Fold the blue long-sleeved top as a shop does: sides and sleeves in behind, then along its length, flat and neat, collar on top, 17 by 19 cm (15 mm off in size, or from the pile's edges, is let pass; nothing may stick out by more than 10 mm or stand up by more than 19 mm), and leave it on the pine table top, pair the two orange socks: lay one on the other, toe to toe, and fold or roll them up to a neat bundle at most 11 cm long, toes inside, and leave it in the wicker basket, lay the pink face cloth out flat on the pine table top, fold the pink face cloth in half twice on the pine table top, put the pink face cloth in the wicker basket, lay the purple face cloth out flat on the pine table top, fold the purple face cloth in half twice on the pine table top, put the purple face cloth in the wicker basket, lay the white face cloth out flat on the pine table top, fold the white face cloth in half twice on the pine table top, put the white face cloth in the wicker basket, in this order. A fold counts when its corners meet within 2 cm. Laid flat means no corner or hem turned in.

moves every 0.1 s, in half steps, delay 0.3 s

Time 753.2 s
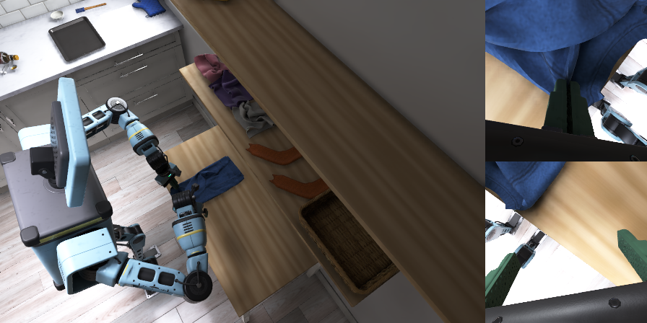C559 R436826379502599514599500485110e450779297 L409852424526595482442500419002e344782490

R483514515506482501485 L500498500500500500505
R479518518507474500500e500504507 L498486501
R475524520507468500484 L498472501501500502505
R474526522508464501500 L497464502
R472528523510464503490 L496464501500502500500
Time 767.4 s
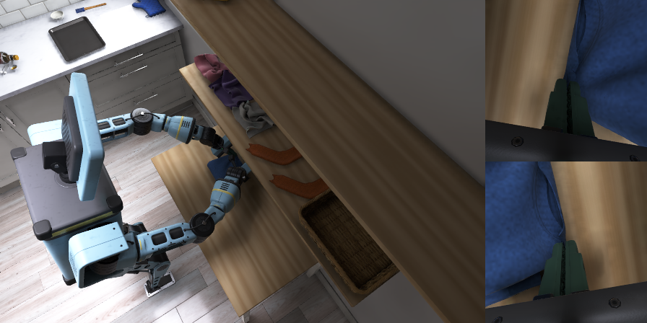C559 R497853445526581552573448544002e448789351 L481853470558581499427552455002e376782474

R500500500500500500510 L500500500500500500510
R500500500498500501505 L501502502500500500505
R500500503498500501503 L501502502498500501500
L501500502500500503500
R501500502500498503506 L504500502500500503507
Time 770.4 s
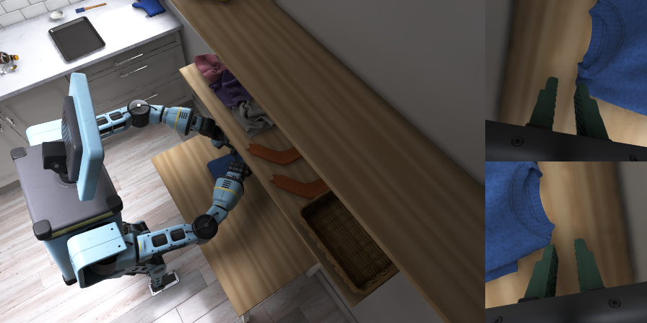C559 R501839446528580553572446544021e452783348 L483839474560580501428554456020e375774479

hold
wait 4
R483490480502512506503e514494468 L478490494494488499504
R467480462503524510507e524492441 L456478487490476500508
R465474456504528512500 L446472487488470501500
R465478459504528512505 L448478486487470502504
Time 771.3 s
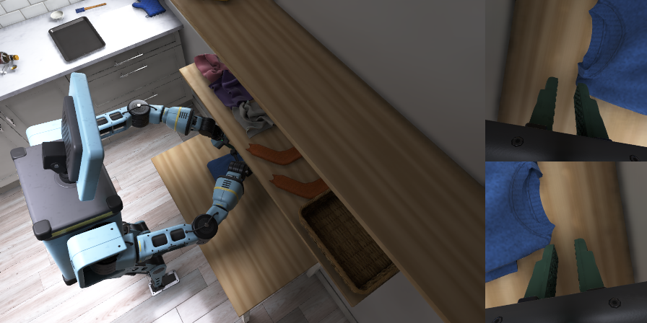C559 R500838445528580553573446543021e452783348 L482838474560580501429554455020e375774479

R468478464504528512500 L453478487488472501500
R470480465505530514503 L459478488488472501503
R473480470504530512500 L465482489487470502500
R477482475502528513500 L467484489488470504503
R477486479501528514500 L470486490488472507500e495488506
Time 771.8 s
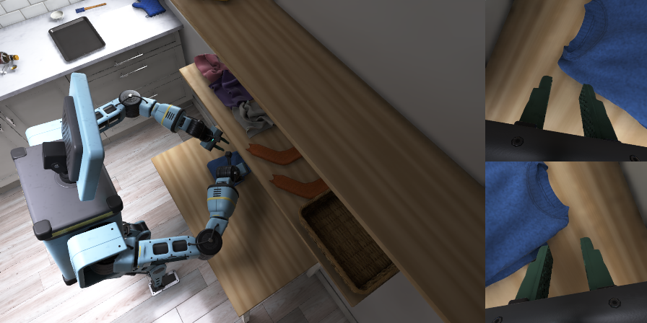C559 R491832434533581548587454519036e457782333 L469832470558581508444547431035e366770490

R479486481498528514505 L473484490488472507500
R479486481498528514500 L473486490489472508500
R479488481498528514500 L473488490489472508505
R479488481496528515500 L476486490489472508500
R478486484496528515505 L474486492489472508500
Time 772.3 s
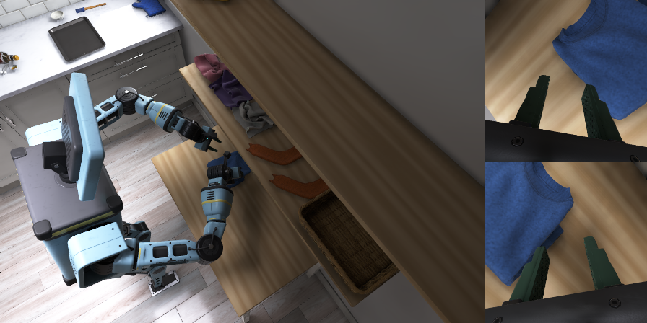C559 R484827427535585540593465493041e457782329 L460827467551585513464535413038e362768493

R481486484498528514500 L475486489489472508500
R481486484498528514500 L476488490489470508504
R480488483498528514500 L477488489489470508500
R481490484498528514505e502492506 L479488491489472508503
R484490485498528514500 L479488491489472508500
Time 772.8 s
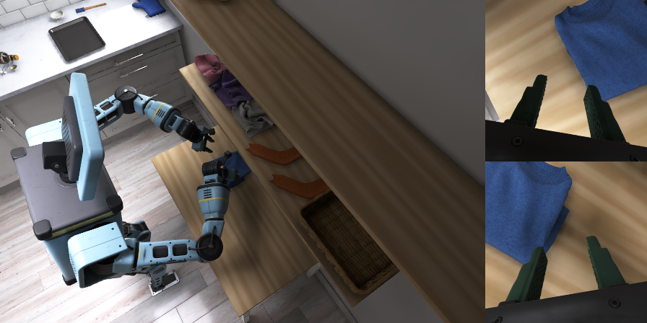C559 R479824423533590530592476470046e457782330 L453824465541590516485524404043e362767493

R485488486498528514500 L481488491489472508500
R485490489496528515500 L484490492490472507500e506490495
R485490489496528515504 L482492493489472508505
R487490489497528512500 L485490493489472508500
R489494491498528514503 L486494495489472508500
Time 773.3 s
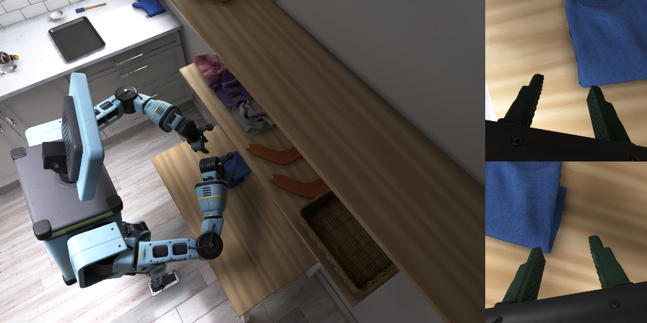C559 R474821418527595519582488444051e458781331 L447820462529595515513512402050e363766492

R491492494498528514500 L489492495489472508500
R492494493498528514500 L489494495489472508505
R494494495498528514500 L492494496489472508500
R495496496497526512500 L495496496490474507500
R497498500499516508500 L498498497494484505500
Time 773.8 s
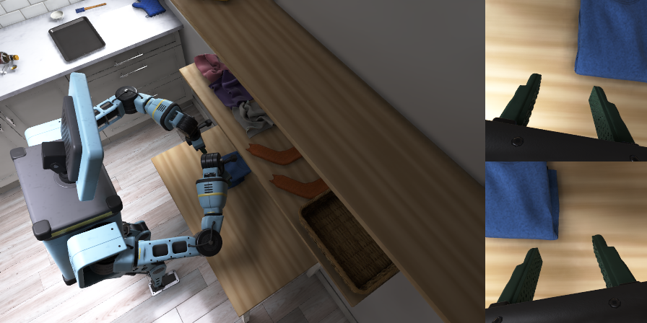C559 R470818416518598511565497424058e457781334 L443818460518598511539503408060e365765491

R500500500500506503503 L500500500498494501500
R499500498500500500500 L500500500
hold
R500500500
hold
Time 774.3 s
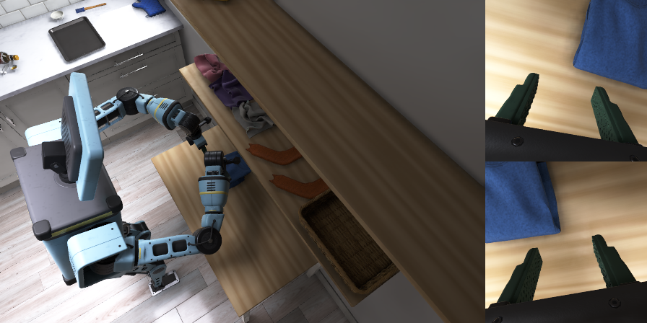C559 R470817415512599507552500415061e456782337 L442817460512599507553500415060e366766490

hold
R485504496500500503486 L490504490498500504486
R471510491496500505473 L481508477496500505473
R466512488495500506500 L476512470496500505500
R467510489495500506480e502500493 L477512472498500507478
R469510488498500507500e506496491 L477512472496500508500e502502499
R470510490498500507500e504494492 L480510475495500506500
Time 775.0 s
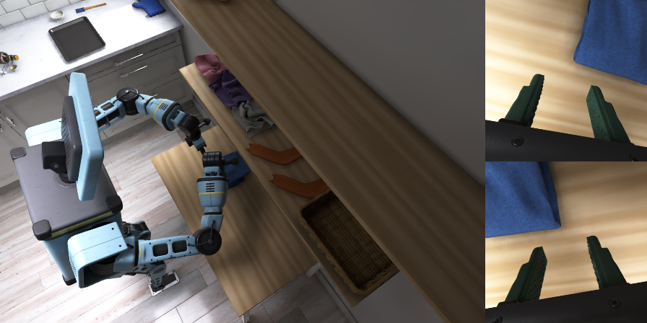C559 R466818414510599506552500415040e456783336 L440818457510599506552500415042e366767490

R482506493e502494496 L487504485
hold
hold
R500502500
R501506504501500502493 L506504501497500500492
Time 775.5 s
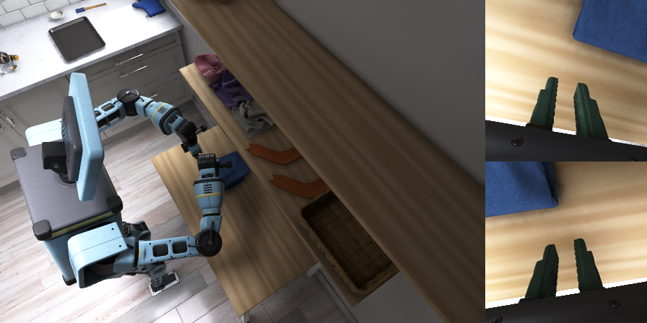C559 R459821411505600503552500415020e456782334 L435821451505600503552500415020e366768490

R508528529511500509500 L530528500488500494500
R519550553523498515488 L554552500478502487487
R522560558527498517500 L560564501473502483500
R519558553529500516495 L554560500473502483495
R512558543528498514500 L545558497475502483500
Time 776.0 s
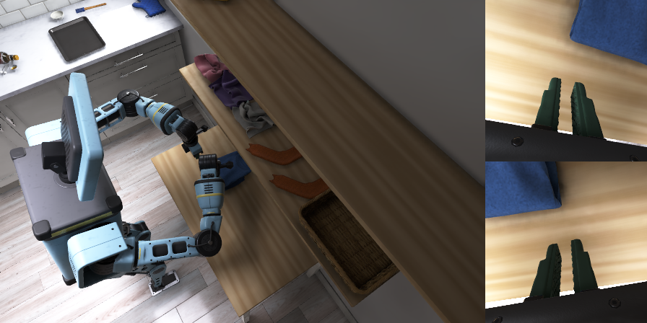C559 R459823414502600507552505415013e456784335 L437823451507600499552495415012e366770489

R511554532523498511500 L535554497479502485500
R509552523514500505500 L526554498487502492500
R506550515 L519552499495500496500
R503544508 L510544497
R501538502 L503536500
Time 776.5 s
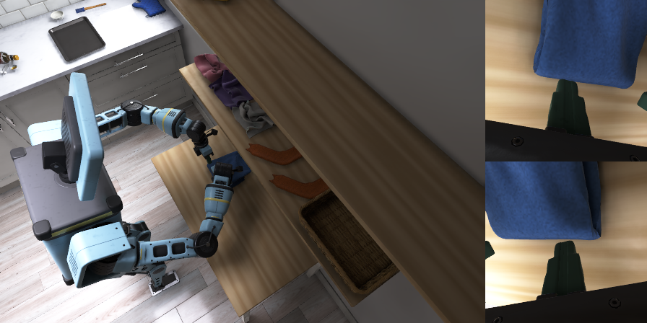C559 R464840427487595530551532420000e451794336 L451839451521595475548468418000e365782486

R498530501 L500530500
R500522500 L500524500e500504497
R500512500 L500514500
R500506500
hold
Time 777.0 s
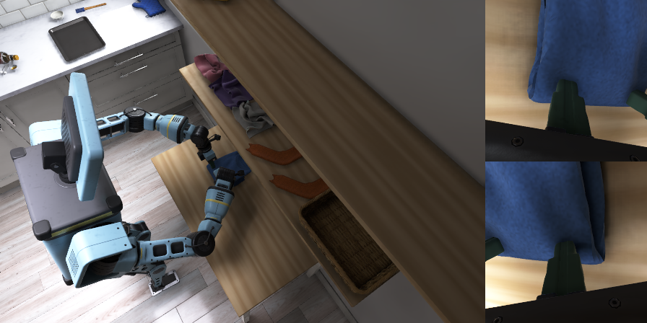C559 R464851429486594532551534421000e448798338 L453851450522594473548466419000e366788481

hold
R502508499 L500512503
R502516499 L500518503
R500514500 L500514500
hold
